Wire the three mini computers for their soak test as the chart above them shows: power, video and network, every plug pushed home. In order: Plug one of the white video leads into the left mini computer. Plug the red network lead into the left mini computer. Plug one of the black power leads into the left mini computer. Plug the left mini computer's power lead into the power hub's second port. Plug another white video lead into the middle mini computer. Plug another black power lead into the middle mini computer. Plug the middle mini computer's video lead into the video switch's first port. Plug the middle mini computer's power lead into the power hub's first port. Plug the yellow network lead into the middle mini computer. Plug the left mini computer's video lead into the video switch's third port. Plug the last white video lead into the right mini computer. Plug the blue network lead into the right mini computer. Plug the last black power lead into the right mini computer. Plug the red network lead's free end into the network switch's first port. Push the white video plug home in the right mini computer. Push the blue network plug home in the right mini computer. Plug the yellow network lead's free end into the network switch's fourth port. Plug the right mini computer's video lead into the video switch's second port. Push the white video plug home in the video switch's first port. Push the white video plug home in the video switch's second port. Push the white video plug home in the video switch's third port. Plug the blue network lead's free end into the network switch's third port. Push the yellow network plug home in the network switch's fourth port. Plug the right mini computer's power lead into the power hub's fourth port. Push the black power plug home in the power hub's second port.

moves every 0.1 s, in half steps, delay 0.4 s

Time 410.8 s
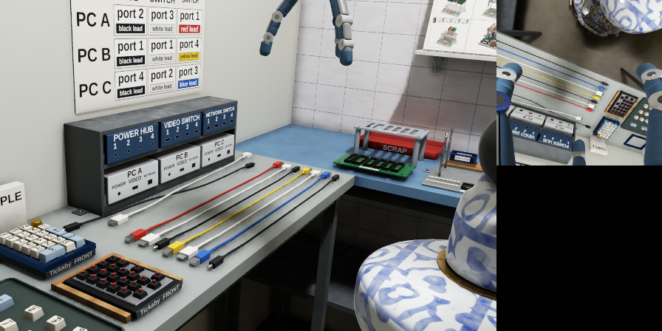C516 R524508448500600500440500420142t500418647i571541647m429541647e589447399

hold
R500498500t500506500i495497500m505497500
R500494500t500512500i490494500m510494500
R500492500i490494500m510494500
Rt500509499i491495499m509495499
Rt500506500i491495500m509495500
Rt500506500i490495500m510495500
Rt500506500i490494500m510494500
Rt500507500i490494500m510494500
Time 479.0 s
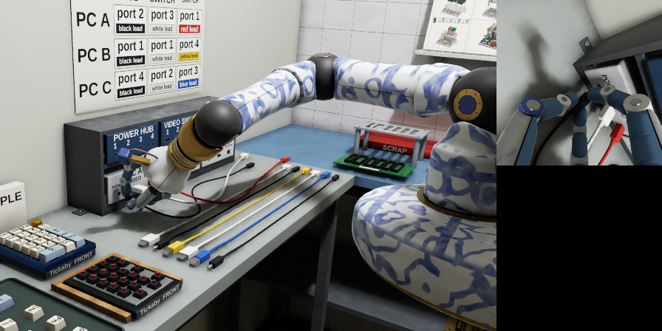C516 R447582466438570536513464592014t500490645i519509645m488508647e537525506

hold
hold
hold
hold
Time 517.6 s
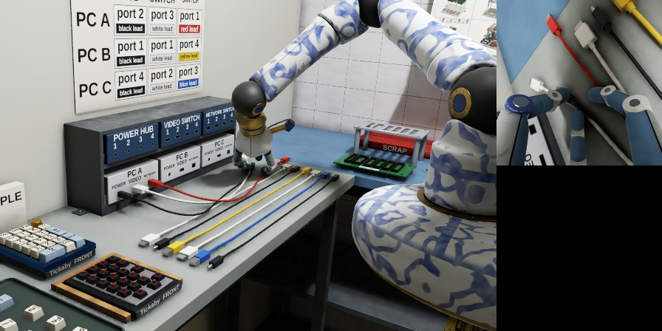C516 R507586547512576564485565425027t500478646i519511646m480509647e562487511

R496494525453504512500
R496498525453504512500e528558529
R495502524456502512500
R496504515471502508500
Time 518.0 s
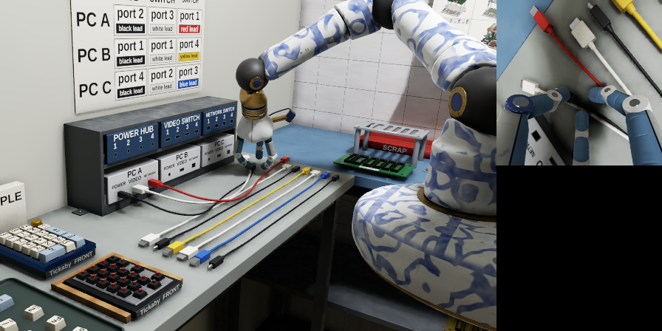C516 R506584549508593535480536409028t500478646i519511646m482514647e574490517

hold
hold
hold
hold
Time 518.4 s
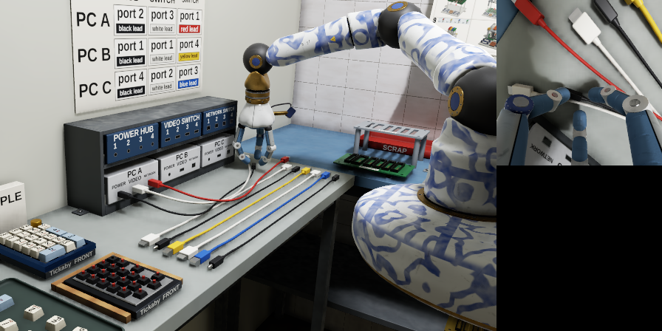C516 R505584554501600503476504403028t500478646i519511646m481511647e577501521

hold
R499502504500488500500
R498504509498478499500
R498506509498472499500
R499506504500474500500
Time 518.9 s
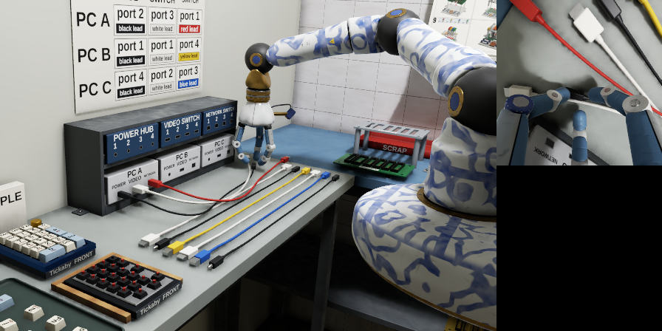C516 R505584554500600502476502403028t500478646i519511646m481511647e577501522

R499510502502482501500
R500514500
R500514500
R500510500
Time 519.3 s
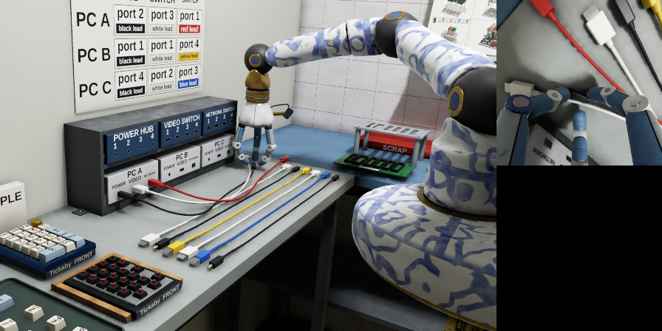C516 R505585555500600501488501401028t500478646i519511646m481511647e577503522

R500508500
R498508499t500500501
R500508497
Rm499499500
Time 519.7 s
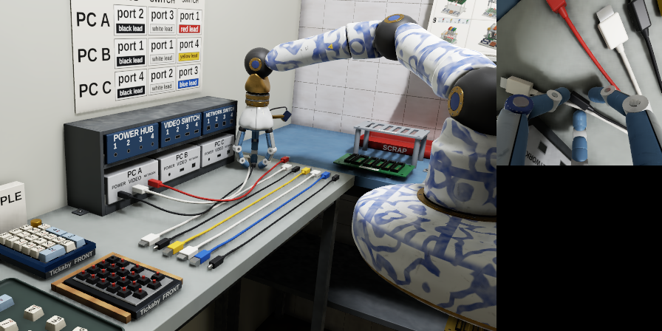C516 R505587555500600502496502400028t500478646i519511646m481511647e577504522

Rt500499500i496498500m503497500
hold
Rm504497500
Rt500499501i496498500m504497500
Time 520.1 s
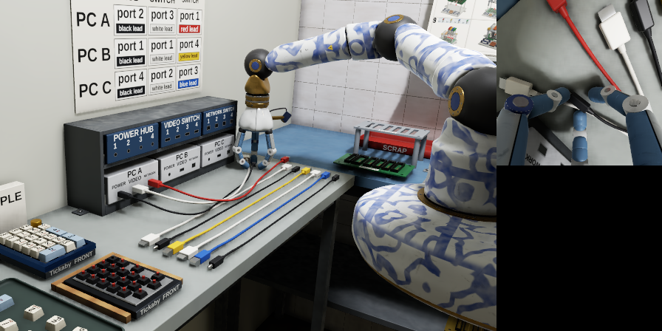C516 R505587555500600503496503400027t500478646i519511646m482511646e577504522

Rt500498501i496498500m504498500
Ri496498500m504498500
Ri496498500m504498500
Ri500501500m504498500
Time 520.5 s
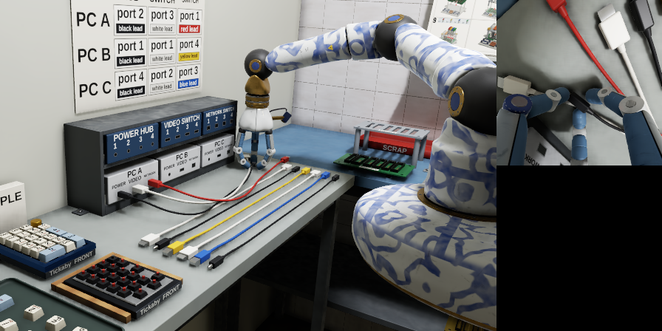C516 R505587555500600503496503400023t500478646i515509646m485509646e577504522

Rt500501500i497498499m503498499
Rt500503500i496498498m503498498
Rm503498498
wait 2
R501502496517500498500
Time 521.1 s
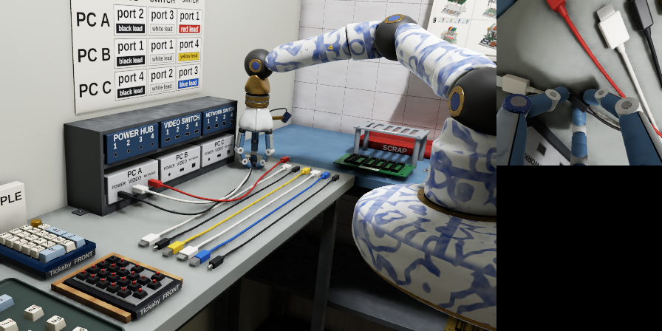C516 R505587555500600502496502400018t500477646i512507647m488507647e577504522

R499498492534500498500
R499498492544500498500
R499498492546500499500e489454482
R499498492546500499500
R500500493547500498500
R500500493545500497500
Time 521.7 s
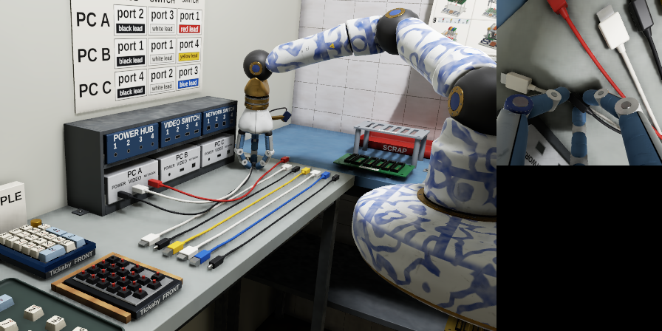C516 R504587555501598518496518402018t500477647i512507647m488506646e577496520

R500500493545500497500
R499500494546500499500
R498500493546500499500e453512489
R499502492547500498500
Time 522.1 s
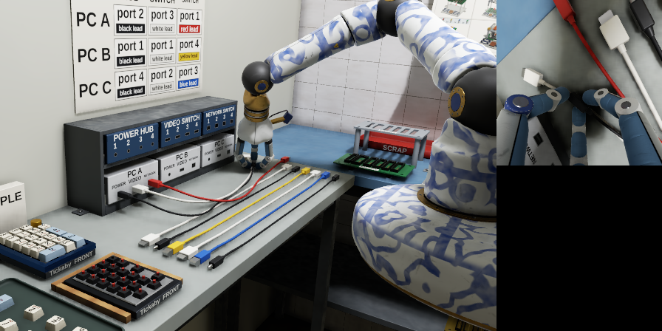C516 R505587554502587549497549413017t500477647i512507646m488506646e571489515

R499504492547500498500
R498504493547500498500
R499504494544500498500
R500502497528500499500
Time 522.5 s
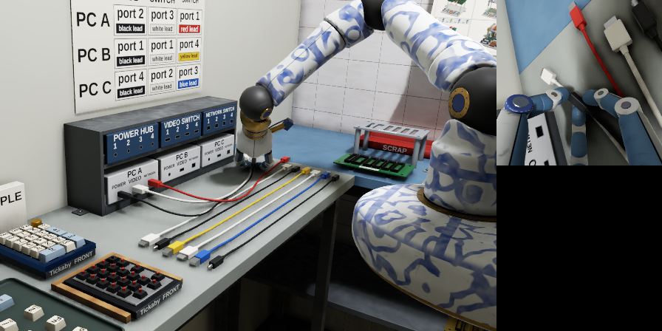C516 R504587553503567574497574433017t500477647i512507646m488506646e561490513

R500502497
Ri496499499
hold
hold
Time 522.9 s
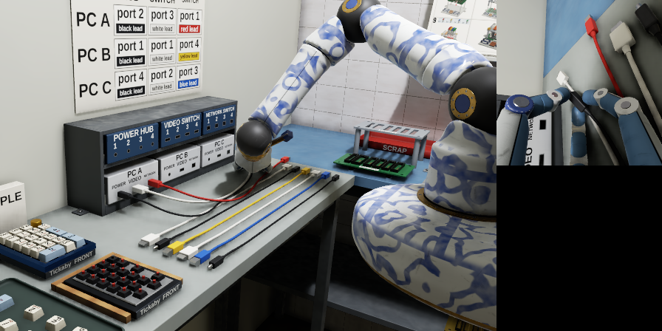C516 R504587553503543590498590457016t500479646i512506646m488506646e552496511

Rm504499499
R502500501
hold
Rt500501500
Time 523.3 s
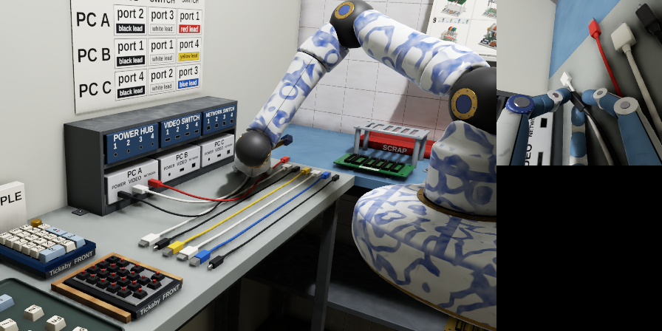C516 R504587552503539592498592461015t500479646i512506647m488505646e550498510

hold
hold
hold
R501498498
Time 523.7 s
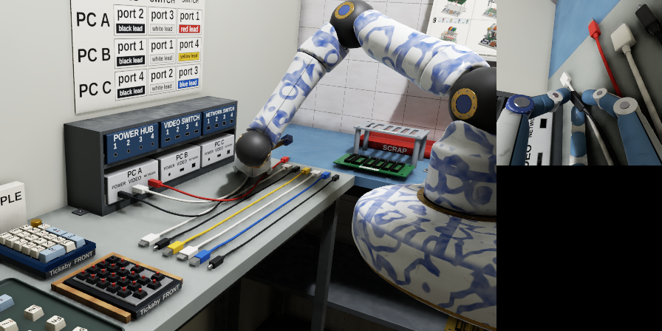C516 R504587553503539592499592461015t500480646i512506647m488505647e550498510

R501496498t500504498i492496496m508497496
R500494500t500508497i487493493m513494493
R500494500t500510496i483492491m517492491
R500492500i484493491
R500492500
R500490500i484494491
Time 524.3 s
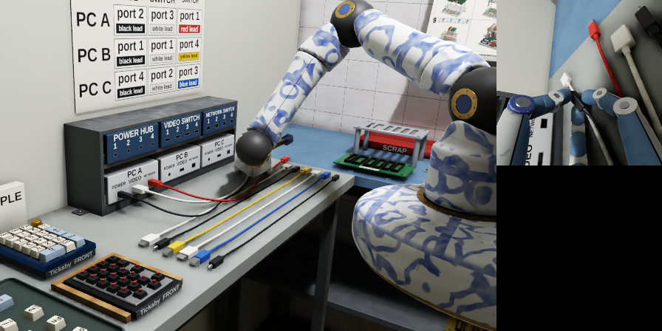C516 R505586552503539592499592461011t500483645i511504646m489504646e550498510

R500490500m516495491
Rt500504498
R500498500
hold
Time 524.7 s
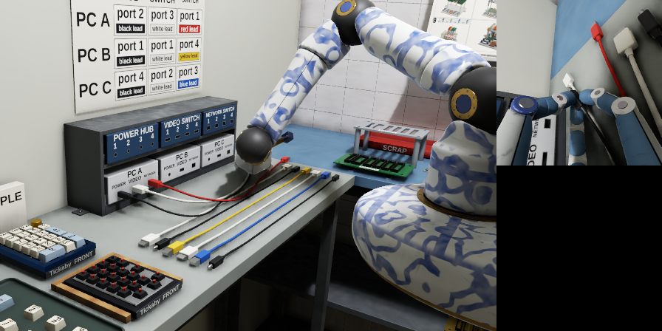C516 R504585552503539592499592461008t500486644i511503646m489503646e551496510

hold
R506468489497490500500i483495491
R510436477494480501500
R505416454491470498500
R492418431490466497500
R478430413490466497500e540418460
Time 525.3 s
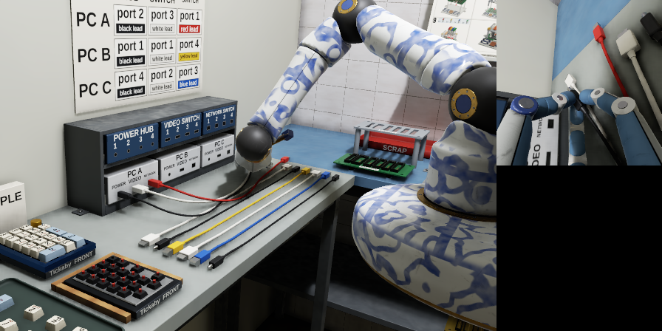C516 R504584552503539592499592461008t500486644i511503646m489503646e552493510

R467444405490466497500
R458460403490468497500
R452468398490470497500m517495490
R446478396492472497500
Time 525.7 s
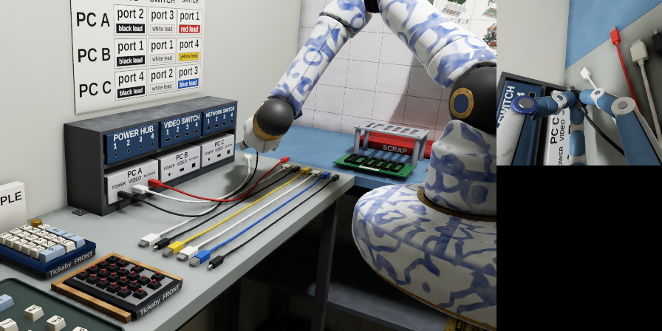C516 R504567541483545588509589456008t500486644i511503646m489503646e562474503

R443484397492472497500e479486474
R439490399492472497500e476496479
R438494403491472496500e472500481
R434500405492472494500e465506483
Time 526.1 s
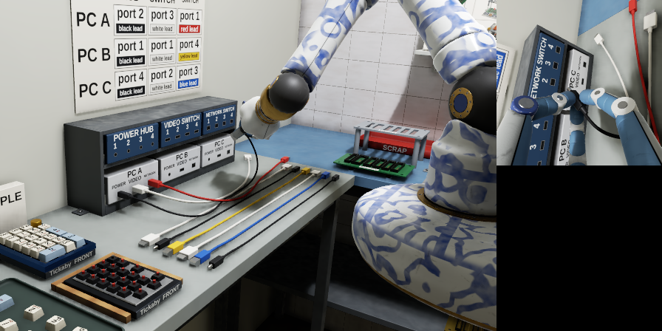C516 R494559520466551579521586454008t500486644i511503646m489503646e562465494

R431504405492470494500e462512487
R429508409494468495500
R424508415492466494500i482495490
R418512426490464493500
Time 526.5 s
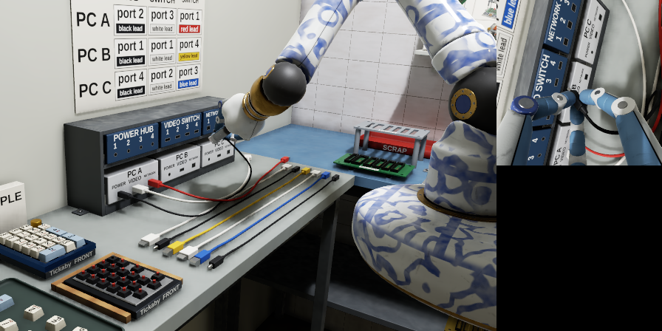C516 R481557499453556568532583454008t500486644i511503646m489503646e556465490

R417514440490462493500
R427514467495466494500
R442510491496476495500
R468506503497486498500
